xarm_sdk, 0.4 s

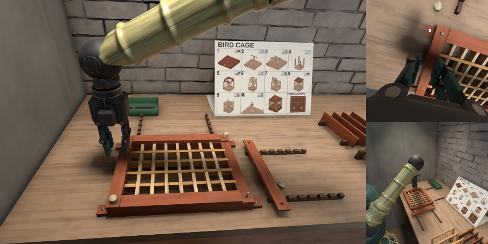R 635 224 80, -1 0 -100, -13 -99 0, 32. Camera 190 154 450, 80 -20 -57, -21 -98 4
arm.set_servo_cartesian([634.9, 224.2, 80.2, 179.8, 0.5, -7.5])
arm.set_gripper_position(244)

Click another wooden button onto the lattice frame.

arm.set_servo_cartesian([725.8, 220.9, 80.5, 179.8, 0.1, -7.5])
